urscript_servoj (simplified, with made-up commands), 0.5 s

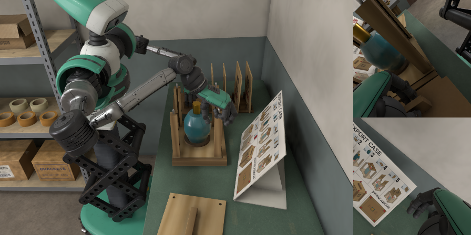R joints 104 80 -77 114 -101 78 -146, 486 -334 378, 0 0 -100, 100 0 0, 41, tips 15 19 124, 24 74 125, 6 74 126, -10 41 66, -21 40 59. L joints 17 67 -28 114 95 -66 -62, 368 225 95, 0 0 -100, -5 100 0, 7, tips 15 -36 124, 23 -57 125, 5 -57 124, -10 -40 60, -21 -40 54. Torso joints 267. Base. Camera 442 -1067 899, -9 82 -57, 100 7 -6
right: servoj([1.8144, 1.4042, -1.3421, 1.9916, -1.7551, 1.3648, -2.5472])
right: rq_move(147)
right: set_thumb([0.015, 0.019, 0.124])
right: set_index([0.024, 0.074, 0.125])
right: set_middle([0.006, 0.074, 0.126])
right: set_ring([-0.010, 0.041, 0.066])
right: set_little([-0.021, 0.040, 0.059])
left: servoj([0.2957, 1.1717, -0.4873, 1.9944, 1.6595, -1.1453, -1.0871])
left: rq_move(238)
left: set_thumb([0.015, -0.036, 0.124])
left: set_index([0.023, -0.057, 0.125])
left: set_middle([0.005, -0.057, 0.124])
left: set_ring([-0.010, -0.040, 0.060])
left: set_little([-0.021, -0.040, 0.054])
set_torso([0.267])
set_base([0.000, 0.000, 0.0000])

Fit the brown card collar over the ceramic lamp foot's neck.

right: servoj([1.8180, 1.4037, -1.3413, 1.9909, -1.7532, 1.3675, -2.5479])
right: rq_move(146)
right: set_middle([0.006, 0.075, 0.126])
right: set_ring([-0.010, 0.041, 0.065])
left: servoj([0.5278, 1.2056, -0.4162, 2.1244, 1.7774, -1.3502, -0.8557])
left: rq_move(255)
left: set_thumb([0.017, -0.057, 0.115])
left: set_index([0.021, -0.046, 0.121])
left: set_middle([0.005, -0.048, 0.120])
left: set_ring([-0.010, -0.041, 0.057])
left: set_little([-0.021, -0.040, 0.052])
set_torso([0.266])
set_base([0.000, 0.000, 0.0001])
